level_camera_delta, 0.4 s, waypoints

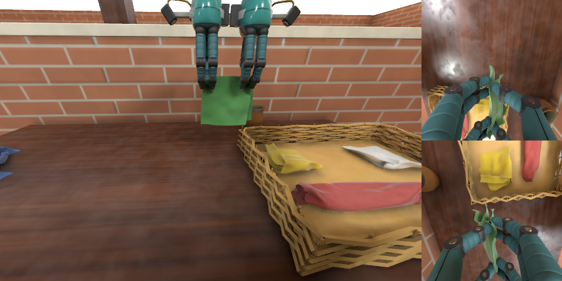R 84 37 354, 0 100 1, 3 1 -100, 0, tips 0 -7 143, 12 7 145, -12 7 145. L -8 36 349, 0 100 0, -2 0 100, 0, tips 0 7 143, 12 -9 145, -12 -9 145. Base. Head 0 29. Camera 260, 0 48 88, 100 0 0

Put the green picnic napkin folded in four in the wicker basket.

R500500499t500507497i500493497m500494497 L500500499t500494497i500507497m500507497 B498430502
